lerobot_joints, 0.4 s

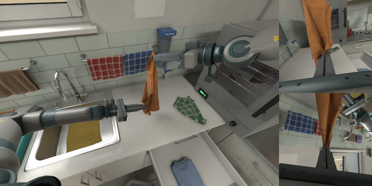R joints 140 36 -138 131 -26 -17 -30, 571 -2 1411, 47 81 -34, -84 53 9, 2. L joints 44 53 -77 121 21 -6 34, 541 45 1103, 43 -88 -21, -90 -44 0, 3. Torso joints 901. Base. Head 8 45. Camera 136 12 1628, 70 10 -71, 14 -99 0
{"right_j1.pos": 139.6, "right_j2.pos": 36.4, "right_j3.pos": -138.4, "right_j4.pos": 131.4, "right_j5.pos": -26.2, "right_j6.pos": -16.6, "right_j7.pos": -29.7, "right_grip.pos": 2, "left_j1.pos": 44.2, "left_j2.pos": 53.5, "left_j3.pos": -77.1, "left_j4.pos": 121.2, "left_j5.pos": 21.0, "left_j6.pos": -5.7, "left_j7.pos": 33.8, "left_grip.pos": 3, "t1.pos": 900.8, "forward.pos": 0.0, "left.pos": 0.0, "turn_left.pos": 0.0, "pan.pos": 8.0, "tilt.pos": 44.9}

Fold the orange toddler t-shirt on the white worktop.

{"right_j1.pos": 139.6, "right_j2.pos": 36.6, "right_j3.pos": -138.4, "right_j4.pos": 131.4, "right_j5.pos": -26.3, "right_j6.pos": -16.5, "right_j7.pos": -29.7, "right_grip.pos": 4, "left_j1.pos": 44.3, "left_j2.pos": 53.5, "left_j3.pos": -77.2, "left_j4.pos": 121.2, "left_j5.pos": 21.0, "left_j6.pos": -5.7, "left_j7.pos": 33.8, "left_grip.pos": 14, "t1.pos": 900.8, "forward.pos": 0.1, "left.pos": 0.0, "turn_left.pos": 0.0, "pan.pos": 7.9, "tilt.pos": 45.0}
